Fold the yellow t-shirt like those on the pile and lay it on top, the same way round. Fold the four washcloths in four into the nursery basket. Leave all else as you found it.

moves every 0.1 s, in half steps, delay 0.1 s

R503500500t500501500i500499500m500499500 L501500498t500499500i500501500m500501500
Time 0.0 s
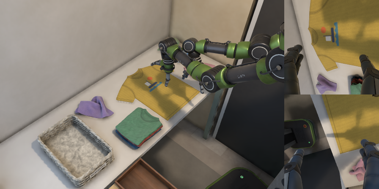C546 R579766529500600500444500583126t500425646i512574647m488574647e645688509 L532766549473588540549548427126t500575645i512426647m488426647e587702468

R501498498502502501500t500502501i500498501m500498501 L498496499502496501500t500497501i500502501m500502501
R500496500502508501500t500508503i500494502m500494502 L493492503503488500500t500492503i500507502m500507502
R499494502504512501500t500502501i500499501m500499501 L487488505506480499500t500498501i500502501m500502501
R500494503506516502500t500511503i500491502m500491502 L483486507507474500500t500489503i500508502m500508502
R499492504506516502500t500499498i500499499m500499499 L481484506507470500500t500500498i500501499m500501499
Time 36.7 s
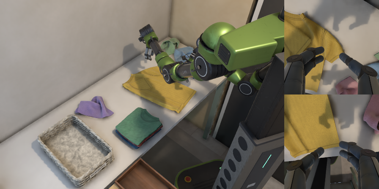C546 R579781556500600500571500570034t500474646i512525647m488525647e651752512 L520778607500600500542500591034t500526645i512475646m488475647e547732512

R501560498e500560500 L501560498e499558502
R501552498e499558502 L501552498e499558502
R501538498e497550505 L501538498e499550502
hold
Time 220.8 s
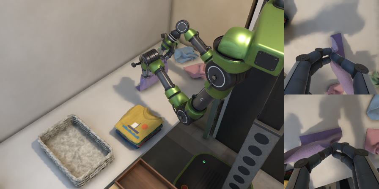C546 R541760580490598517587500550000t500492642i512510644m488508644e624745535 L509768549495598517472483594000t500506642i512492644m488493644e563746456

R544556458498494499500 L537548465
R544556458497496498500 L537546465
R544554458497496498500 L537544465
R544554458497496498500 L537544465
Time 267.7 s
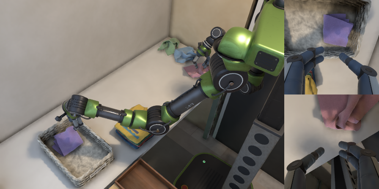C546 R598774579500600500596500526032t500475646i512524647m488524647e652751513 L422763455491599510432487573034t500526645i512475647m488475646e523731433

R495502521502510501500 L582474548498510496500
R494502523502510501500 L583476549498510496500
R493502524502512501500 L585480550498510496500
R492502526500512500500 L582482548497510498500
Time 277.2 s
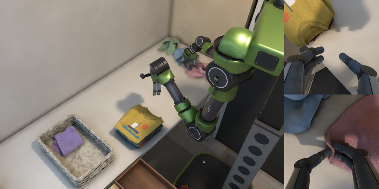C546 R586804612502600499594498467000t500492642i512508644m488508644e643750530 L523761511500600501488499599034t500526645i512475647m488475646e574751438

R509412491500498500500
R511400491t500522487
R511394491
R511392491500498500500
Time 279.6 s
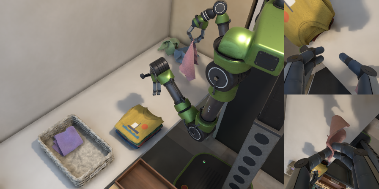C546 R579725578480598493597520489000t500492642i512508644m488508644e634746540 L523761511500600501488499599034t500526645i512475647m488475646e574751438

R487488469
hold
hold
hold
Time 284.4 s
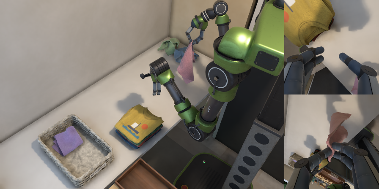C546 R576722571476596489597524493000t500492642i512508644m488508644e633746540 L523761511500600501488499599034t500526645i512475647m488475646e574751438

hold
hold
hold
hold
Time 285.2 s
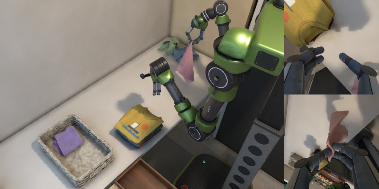C546 R576722571476596489597524493000t500492642i512508644m488508644e633746540 L523761511500600501488499599034t500526645i512475647m488475646e574751438

hold
hold
hold
hold
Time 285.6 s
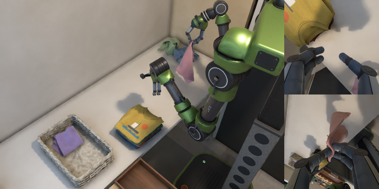C546 R576722571476596489597524493000t500492642i512508644m488508644e633746540 L523761511500600501488499599034t500526645i512475647m488475646e574751438

hold
hold
hold
hold
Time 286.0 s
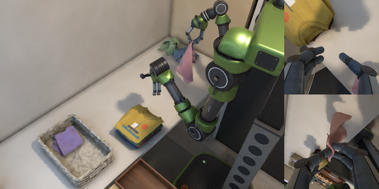C546 R576722571476596489597524493000t500492642i512508644m488508644e633746540 L523761511500600501488499599034t500526645i512475647m488475646e574751438

hold
R499502494501496498500
R498508489504492498500
R493516478505484496500
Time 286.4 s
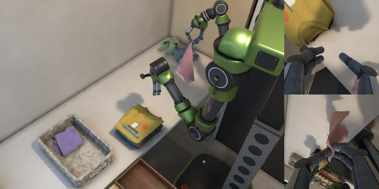C546 R576722571476596489597524493000t500493642i512508644m488508644e633746540 L523761511500600501488499599034t500526645i512475647m488475646e574751438

R490526469506478495500
R488534462507472493500
R486540458509470491500
R485546455511468491500
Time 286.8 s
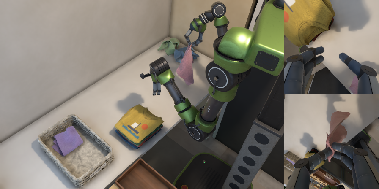C546 R575726568479597490598521503000t500493642i512508644m488508644e634747537 L523761511500600501488499599034t500526645i512475647m488475646e574751438

R485550455511468491500
R484550460509472491500
R486550468509478491500
R486550478507486493500
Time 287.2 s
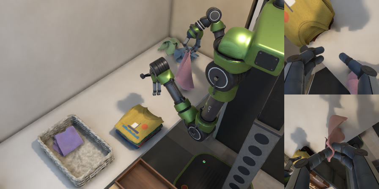C546 R573733561486599492597515520000t500493642i512508644m488508644e635748531 L523761511500600501488499599034t500526645i512475647m488475646e574751438

R486550488506490495500
R483550496506494495500
R482550502505496496500
R478554507503498495500t500522487
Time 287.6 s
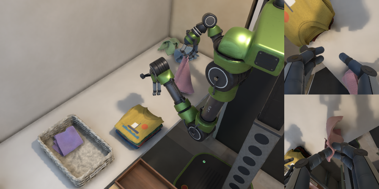C546 R570740559490599495596511527000t500493642i512508644m488508644e637749527 L523761511500600501488499599034t500526645i512475647m488475646e574751438

R476554510505498496500
R475556514
R474556516504498498500
R472556519
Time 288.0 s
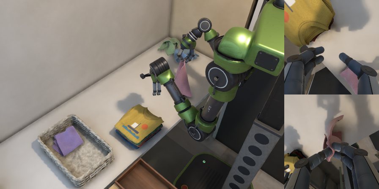C546 R567748560493600497596508528000t500493642i512508644m488508644e639750525 L523761511500600501488499599034t500526645i512475647m488475646e574751438

R471556521502500501500
R467556523500502503500
R466556525500504503500
R462556530499504504500
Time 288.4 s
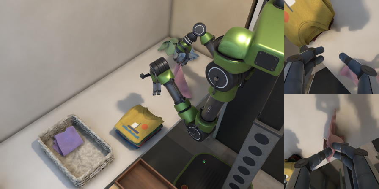C546 R562757564493600498596507528000t500493642i512508644m488508644e639750525 L523761511500600501488499599034t500526645i512475647m488475646e574751438

R460556533499506504500
R456556535501506506500
R456556535501508506500
R455556537500508507500
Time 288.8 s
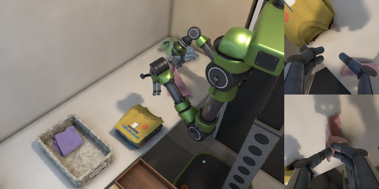C546 R556766568491600497596509526000t500493642i512508644m488508644e638750526 L523761511500600501488499599034t500526645i512475647m488475646e574751438

R455554537500510507500
R455554537498510506500
R455552537500510507500
R454550538500510507500
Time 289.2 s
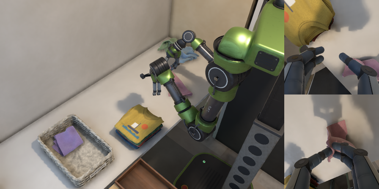C546 R548774574488599497597512521000t500493642i512508644m488508644e635749528 L523761511500600501488499599034t500526645i512475647m488475646e574751438

R454550538500512507500
R448550542500514507500
R445552544500516510500
R442554545500518510500
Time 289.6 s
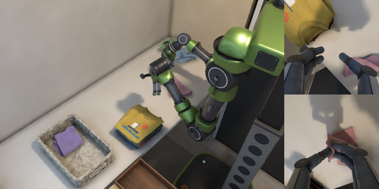C546 R541782580485599497598515515000t500493642i512508644m488508644e632748531 L523761511500600501488499599034t500526645i512475647m488475646e574751438

R441554546501520513500
R443550546502520511500
R446546542502520511500
R454542538500518510500
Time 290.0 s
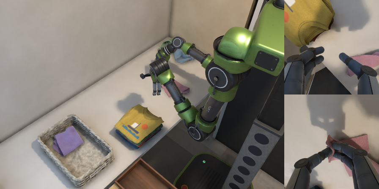C546 R531790587480598498598520506000t500493642i512508644m488508644e627746535 L523761511500600501488499599034t500526645i512475647m488475646e574751438

R460536533500516510500
R469528527500514507500
R477520518501510506500
R486510510
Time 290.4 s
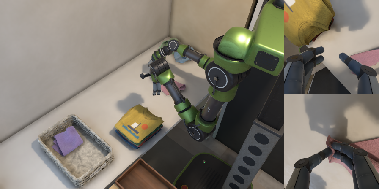C546 R524796593475597500597525497000t500493642i512508644m488508644e623744538 L523761511500600501488499599034t500526645i512475647m488475646e574751438

hold
hold
hold
hold
L506504509499502502500
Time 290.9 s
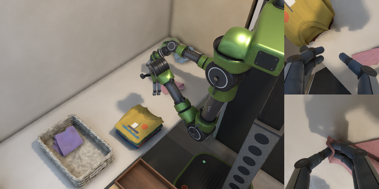C546 R522797594474597501596526495000t500493642i512508644m488508644e621743539 L523761511500600501488499599034t500526645i512475647m488475646e574751438

L514506522499504502500
L525512544500508500500
L534516566500512500500
L542520586500516500500
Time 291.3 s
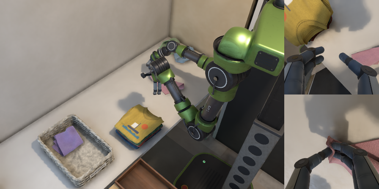C546 R522797594474597501596526495000t500493642i512508644m488508644e621743539 L525762514500600500490500600034t500526645i512475647m488475646e574750439

L550526599500520500500
L555530607500522500500
L556532608503522500500
L552534603503520500500
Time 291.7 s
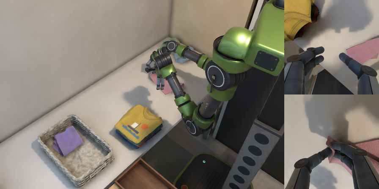C546 R522797594474597501596526495000t500493642i512508644m488508644e621743539 L531766528500600500499500600034t500526645i512475647m488475646e571749445

L548536592503518500500
L541540580500516500500
L537546572502516501500
L533556565502514501500
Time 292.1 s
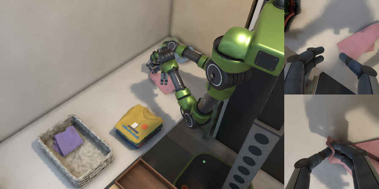C546 R523797594474597501596526495000t500493642i512508644m488508644e621743539 L538771543500600500510500600034t500526645i512475647m488475646e570748453

L531562561503514500500
L528566554501512498500
L526564550501510498500
L520554538501508498500
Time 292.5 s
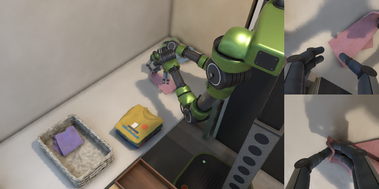C546 R523797594474597501596526495000t500493642i512508644m488508644e621743539 L543780553500600500517500599034t500526645i512475647m488475646e570746458

L515542528502506501500
L508524516502504501500
R501500498
hold
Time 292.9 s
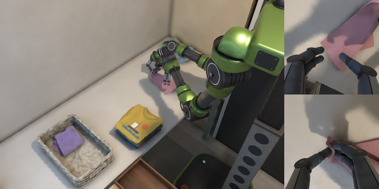C546 R523797594474597501596526495000t500493642i512508644m488508644e621743539 L546787558500600500521500598034t500526645i512475647m488475646e570745461

L503502500
hold
hold
L501506498500496500500
L498514499500490500500t500499500i500501500
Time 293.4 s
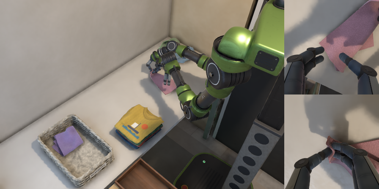C546 R523797594474597501596526495000t500493642i512508644m488508644e621743539 L546788559500600500521500598034t500526645i512475647m488475646e570745461

L497528498500480500500m500501500
L497540498500472500500
L495548497500468500500
L496552499500466500500
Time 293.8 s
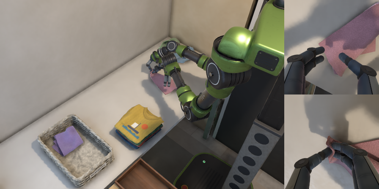C546 R523797594474597501596526495000t500493642i512508644m488508644e621743539 L545792559501600500511500599032t500525645i512476647m488476646e570746460

L496550499500470500500
L497546498499476502500
L497538498
L500530497
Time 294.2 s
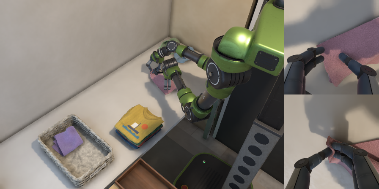C546 R523797594474597501596526495000t500493642i512508644m488508644e621743539 L544799559501600499496501600032t500525645i512476647m488476646e571746459

L501524498
L501520498
L501518498
L501516498t500501500
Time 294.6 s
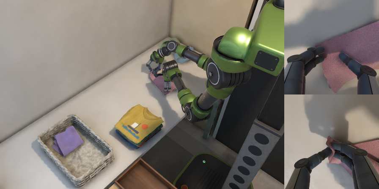C546 R523797594474597501596526495000t500493642i512508644m488508644e621743539 L544803559500600499494501600032t500525645i512476647m488476646e571746459

L501512498
L501510498
hold
hold
Lt500501501
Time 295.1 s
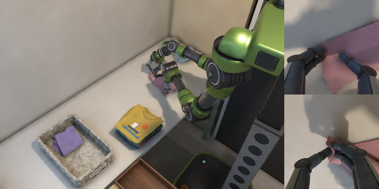C546 R523797594474597501596526495000t500493642i512508644m488508644e621743539 L544804559500600500494500600031t500524645i512476647m488476646e571746459

hold
Lt500502501
hold
Lt500501500
Lt500496499i500503499m500503499
Lt500492498i500506499m500506499
Lt500488497i500509498m500509498
Lt500488496i500510497m500510497
Lt500488496i500510497m500510497
Lt500493498i500506499m500506499
